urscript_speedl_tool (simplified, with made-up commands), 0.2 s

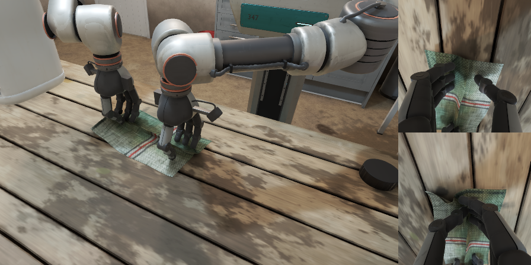R -200 380 534, 0 100 0, 50 0 86, 0, tips 0 -1 144, 23 -2 145, 0 15 147, -23 15 146. L -40 382 428, 0 100 0, -50 0 -86, 37, tips 0 28 145, 23 -27 146, 0 -27 147, -23 -27 147. Base. Camera 402, 1 62 78, 100 -2 0

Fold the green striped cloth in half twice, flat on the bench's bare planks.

right: speedl(in_tool([0.000, 0.000, 0.000, 0.00, 0.00, 0.00]), a=5)
right: rq_move(255)
right: set_thumb([0.000, 0.000, 0.000])
right: set_index([0.000, 0.000, 0.000])
right: set_middle([0.000, 0.000, 0.000])
right: set_ring([0.000, 0.000, 0.000])
left: speedl(in_tool([-0.002, -0.005, 0.027, 0.00, 0.00, 0.00]), a=5)
left: rq_move(126)
left: set_thumb([0.000, 0.058, 0.000])
left: set_index([0.000, -0.058, 0.000])
left: set_middle([0.000, -0.058, 0.000])
left: set_ring([0.000, -0.058, 0.000])
set_base([0.000, 0.000, 0.00])
